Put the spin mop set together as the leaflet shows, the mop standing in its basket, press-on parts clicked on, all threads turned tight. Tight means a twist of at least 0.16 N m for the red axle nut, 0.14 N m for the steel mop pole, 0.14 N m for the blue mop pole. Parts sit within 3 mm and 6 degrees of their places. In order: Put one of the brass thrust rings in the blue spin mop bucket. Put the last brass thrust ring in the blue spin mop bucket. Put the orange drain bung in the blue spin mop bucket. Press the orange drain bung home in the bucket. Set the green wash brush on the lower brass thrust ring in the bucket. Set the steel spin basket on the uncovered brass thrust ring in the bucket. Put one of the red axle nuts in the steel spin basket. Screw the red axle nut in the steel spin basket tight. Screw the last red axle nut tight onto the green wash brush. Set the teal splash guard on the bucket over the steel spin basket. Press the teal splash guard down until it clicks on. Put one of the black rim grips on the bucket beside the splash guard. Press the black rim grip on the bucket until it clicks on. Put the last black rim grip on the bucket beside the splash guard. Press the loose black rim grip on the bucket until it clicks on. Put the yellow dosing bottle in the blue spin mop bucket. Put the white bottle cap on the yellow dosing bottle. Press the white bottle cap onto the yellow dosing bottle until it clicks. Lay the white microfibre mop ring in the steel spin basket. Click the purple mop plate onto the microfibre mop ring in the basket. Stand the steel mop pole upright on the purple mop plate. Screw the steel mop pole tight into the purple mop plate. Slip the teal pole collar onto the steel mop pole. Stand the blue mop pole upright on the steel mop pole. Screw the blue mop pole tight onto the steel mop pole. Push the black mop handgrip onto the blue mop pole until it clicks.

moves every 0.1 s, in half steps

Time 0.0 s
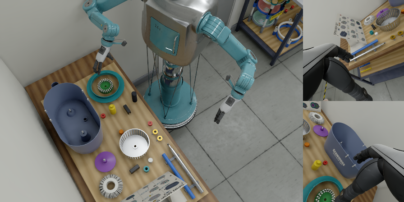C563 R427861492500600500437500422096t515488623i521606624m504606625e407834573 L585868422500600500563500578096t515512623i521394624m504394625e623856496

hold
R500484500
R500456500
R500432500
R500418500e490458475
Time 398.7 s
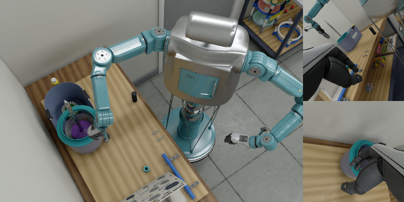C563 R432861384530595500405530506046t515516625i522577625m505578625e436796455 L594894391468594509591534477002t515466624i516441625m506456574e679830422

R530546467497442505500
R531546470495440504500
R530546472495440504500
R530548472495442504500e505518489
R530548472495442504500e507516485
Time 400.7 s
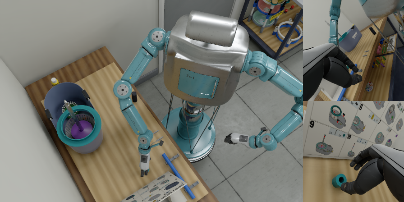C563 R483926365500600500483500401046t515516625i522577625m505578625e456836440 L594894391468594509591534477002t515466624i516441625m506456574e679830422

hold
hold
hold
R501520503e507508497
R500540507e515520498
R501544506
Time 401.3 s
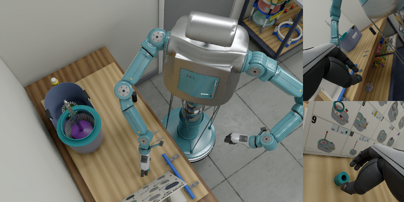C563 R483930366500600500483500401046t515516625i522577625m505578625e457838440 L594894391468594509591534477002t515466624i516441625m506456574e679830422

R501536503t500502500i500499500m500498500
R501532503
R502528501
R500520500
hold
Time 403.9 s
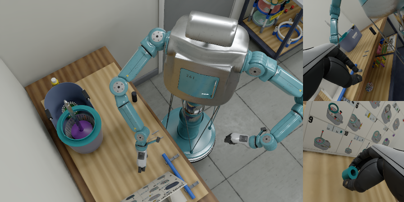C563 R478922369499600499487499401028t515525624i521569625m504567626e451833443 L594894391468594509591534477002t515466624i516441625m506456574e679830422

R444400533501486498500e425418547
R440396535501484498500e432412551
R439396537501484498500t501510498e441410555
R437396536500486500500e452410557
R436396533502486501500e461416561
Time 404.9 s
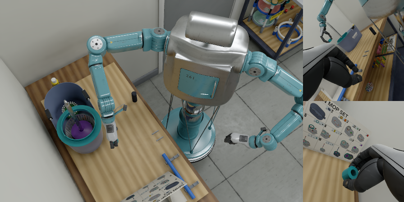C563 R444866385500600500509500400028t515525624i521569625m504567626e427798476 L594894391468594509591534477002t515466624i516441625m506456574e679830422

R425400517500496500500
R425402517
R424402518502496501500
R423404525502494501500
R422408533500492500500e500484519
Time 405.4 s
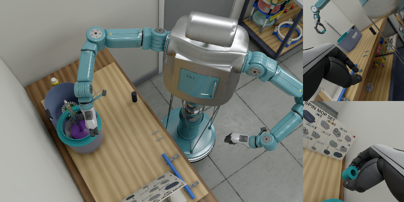C563 R423840391500600499513499401028t515525624i521569625m504567626e426794485 L594894391468594509591534477002t515466624i516441625m506456574e679830422

R424412542500490500500e500482514
R424414549502488501500e502482511
R424418556502486501500e502486504
R426420560502484501500e503480495
R426424564502484501500e506474487
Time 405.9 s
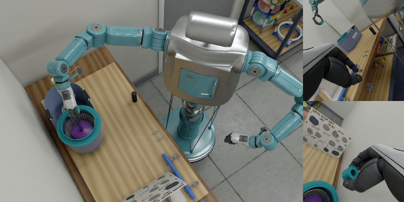C563 R403818406500600499525499403028t515525624i521569625m504567626e427790488 L594894391468594509591534477002t515466624i516441625m506456574e679830422

R430428562502484501500
R441454552502486501500
R455480538502490501500
R474496522502494501500
hold
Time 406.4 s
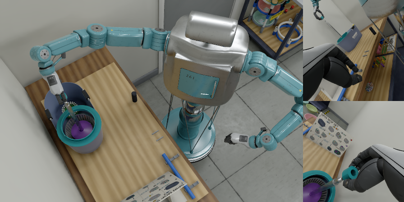C563 R391809416500600499535499406028t515525624i521569625m504567626e429785482 L594894391468594509591534477002t515466624i516441625m506456574e679830422

R500502500
hold
hold
hold
R497518501
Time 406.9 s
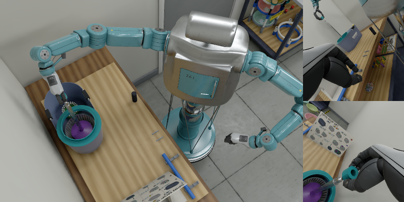C563 R391810416500600500535500406028t515525624i521569625m504567626e429785482 L594894391468594509591534477002t515466624i516441625m506456574e679830422

R496536500499500502500
R496542500
R498538499
R500536500
R502536501
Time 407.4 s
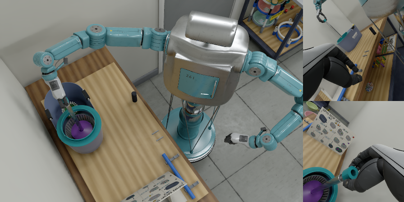C563 R391820416499600499535500406028t515525624i521569625m504567626e427790486 L594894391468594509591534477002t515466624i516441625m506456574e679830422

R500536500
R500534500
R500520500
hold
R500500500
hold
Rt501508499i500495499
Rt500503500i500498500m500499500
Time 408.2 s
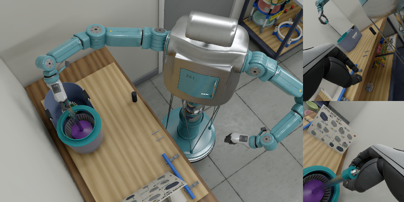C563 R391826416499600499535499406029t515524625i521569625m504568626e426793488 L594894391468594509591534477002t515466624i516441625m506456574e679830422

Rt500499500i500501500m500501500
Rt500499500i500501500m500502500
Rt500498500i500502500m500502500
Rt500498500i500503500m500503500
Rt500494500i500506500m500507500
Rt500495500i500504500m500506500
Rt500497500
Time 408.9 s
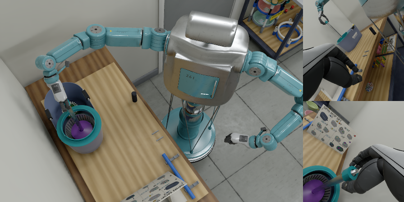C563 R391826416499600499535499406042t515518625i521575625m504575626e426793488 L594894391468594509591534477002t515466624i516441625m506456574e679830422

hold
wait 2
R500496500
R500476500
R504452498t500503500i500497500m500497500e504472486
R515442491501504498500t501506499m500498499
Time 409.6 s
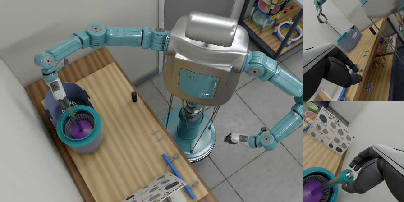C563 R391819416499600499534499406040t515519625i521574625m504575626e427790487 L594894391468594509591534477002t515466624i516441625m506456574e679830422

R530444483500510496500t500503500m500497500
R556458467498518492500t500501500
R581472454498524489500m500499500
R596478445497528486500
R601482441498530485500
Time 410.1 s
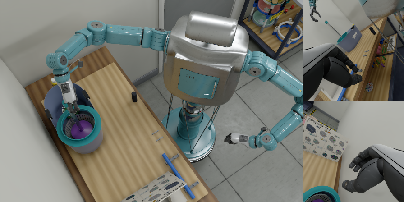C563 R411810405508600497515496401036t515522625i521572625m504572625e427788490 L594894391468594509591534477002t515466624i516441625m506456574e679830422

R604488440498530485500e502492504
R606496442496530483500e502488497
R604512445496528483500e503492492
R600532447496524483500e501498487
R593554455496518483500e500504486
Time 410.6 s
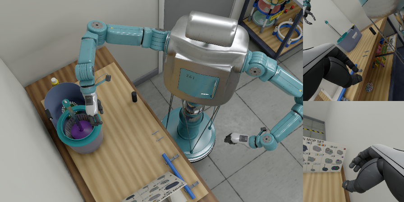C563 R439813389520598492490494401036t515522625i521572625m504572625e428786488 L594894391468594509591534477002t515466624i516441625m506456574e679830422

R586572462496514483500
R573588471495508485500
R563598476494504487500
R553606479496500488500
R551610483495498490500e498520480
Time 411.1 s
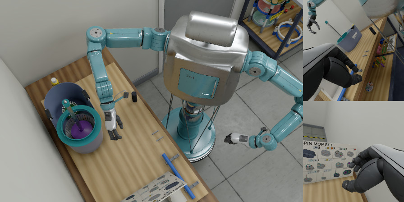C563 R457838382531594487484492402036t515522625i521572625m504572625e427791483 L594894391468594509591534477002t515466624i516441625m506456574e679830422

R551610487495502490500
R550608489495504490500
R553610491492508490500
R555610495492512490500
R557606496492516490500
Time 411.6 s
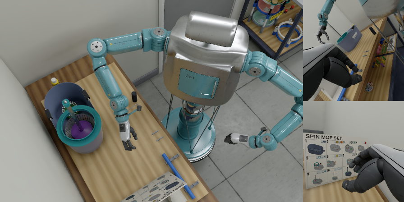C563 R472868380539590480477488403036t515522625i521572625m504572625e427801475 L594894391468594509591534477002t515466624i516441625m506456574e679830422

R557606496492520490500
R559606500491526492500
R562604504489530491500
R563604505489534491500e540614478
R566604508489538491500e554614475
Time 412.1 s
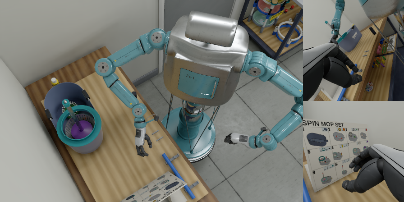C563 R489896379539584463452484414036t515522625i521572625m504572625e434830469 L594894391468594509591533477002t515466624i516441625m506456574e679830422

R569604511489542491500e571618478
R571602512489544491500e586618484
R568598512488544493500e597610486
R565592513490542494500e602596489
R555576511493534493500e594572493
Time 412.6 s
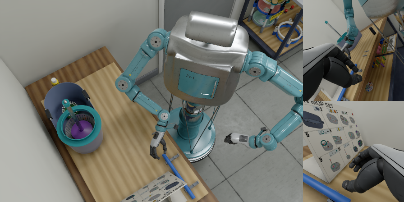C563 R506921382527577442422482440036t515522625i521572625m504572625e457859464 L594894391468594509591534477002t515466624i516441625m506456574e679830422

R541556510494526494500e575548498
R520530506497514498500
R506510502
hold
hold
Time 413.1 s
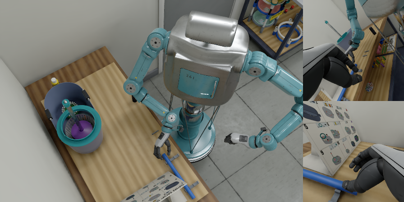C563 R510926382523575438416482448036t515522625i521572625m504572625e467866464 L594894391468594509591534477002t515466624i516441625m506456574e679830422

R501516506500498500500
R501534513500496500500
R501538513
R500532507t500502500i500498500m500498500
R501528503t500505499i500497500m500499500
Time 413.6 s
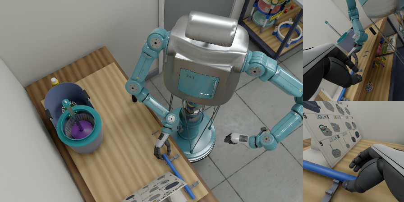C563 R510934385524575439417482446034t515522625i521571625m504572625e469868465 L594894391468594509591534477002t515466624i516441625m506456574e679830422

R501528503t500502500i500498500m500498500
R500518500
R500506500
Rt500499500
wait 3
Rt500505500i500495500m500495500
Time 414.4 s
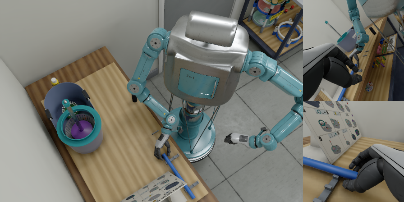C563 R510937385524575439417483446031t515523624i521570625m504570625e471869466 L594894391468594509591534477002t515466624i516441625m506456574e679830422

hold
Rt500505500i500495500m500495500
Rt500505500i500494500m500495500
Rt500505500i500495500m500495500
Ri500494500m500495500
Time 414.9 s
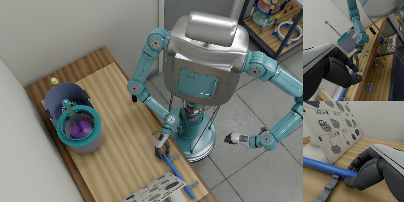C563 R510937385524575439417482446018t515529625i522563626m504562625e471869466 L594894391468594509591534477002t515466624i516441625m506456574e679830422

Rt500499500i500500499m500495500
Rt500504499i499496499m500499500
Rt501509498i499494498m500499499
Rt501513496i499492498m500499498
Rt501513496m500498498
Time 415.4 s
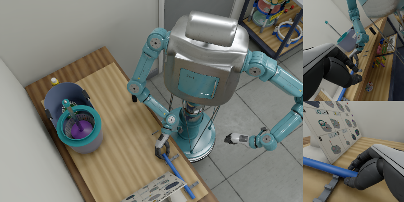C563 R510937385524575439417482446016t515530624i521562626m504561625e471869466 L594894391468594509591534477002t515466624i516441625m506456574e679830422

Rm500497499
Rt501511497i500491497m500497499
hold
hold
R491500514
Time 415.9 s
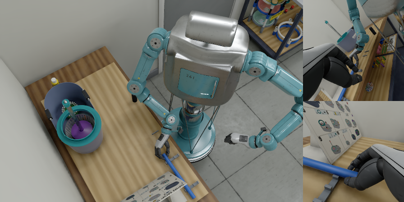C563 R510937385524575439417483446016t515531624i522562626m504561625e471869466 L594894391468594509591534477002t515466624i516441625m506456574e679830422

R483500527
R479500534
R479500534500498500500e477500533
R480500532
R479500529
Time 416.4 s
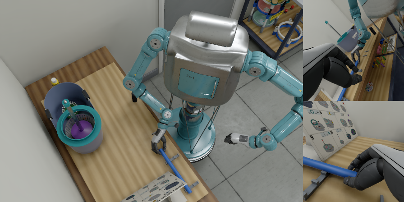C563 R505937393525575439418483446016t517530624i522562626m504561625e466868473 L595894391468594509591534477002t515466624i516441625m506456574e679830422

R484502521
hold
Rt497511497i499492498
R494502506
Rt498508498i499494499
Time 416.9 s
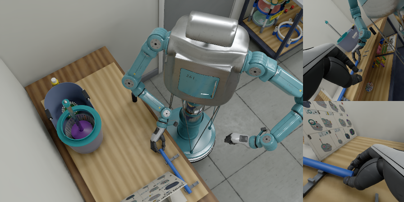C563 R504937394525575439418483446016t517531624i522562626m504561625e464868474 L595894391468594509591534477002t515466624i516441625m506456574e679830422

R498502503t499503499i500498499m500499499
R500502500t500499500i500500499m500501500
R501502498t500498500i500501499m500502500
R499500497t500498500i500502500m500502500
R499494497t500498500i500502500m500503500
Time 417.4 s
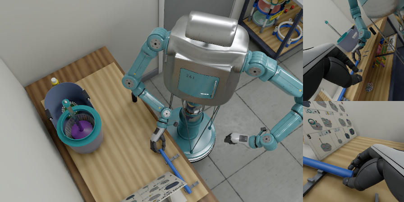C563 R504937394524576439418483446020t517528625i522564625m504563625e464868474 L594894391468594509591534477002t515466624i516441625m506456574e679830422

R502488497t500495500i500506500m500506500
R508474491t499494500i500507500m500508500
R513466480t498495500m500506500
R525472464498500503500
R537484453496500507500i499501500
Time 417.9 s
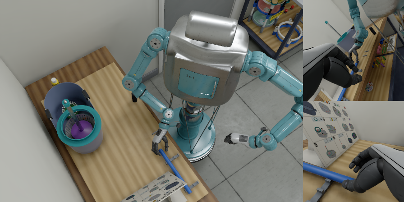C563 R508931389523575438418481446034t516522625i522571625m504571625e465868472 L594894391468594509591534477002t515466624i516441625m506456574e679830422

R543494444495500508500t499500500e551510454
R545498441495500508500e557508451
R545500441495500508500e563506453
R544500442495500508500e566504456
R540502447495500508500e562502461
